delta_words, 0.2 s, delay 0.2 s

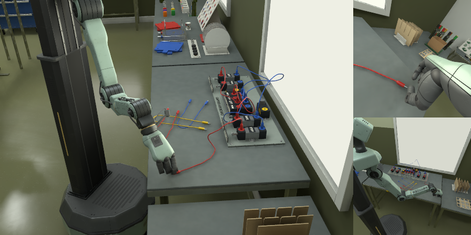R -60 873 1081, 13 99 6, 43 0 -90, 9, tips 22 36 129, 24 76 130, 8 53 90, -13 48 80. Base. Camera 906, -2 51 86, 100 4 0

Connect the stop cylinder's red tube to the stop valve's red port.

R right 20 down 21 away 12 tipaway 0 open 2t501499500i499501501m500500500r500499500 B500500500
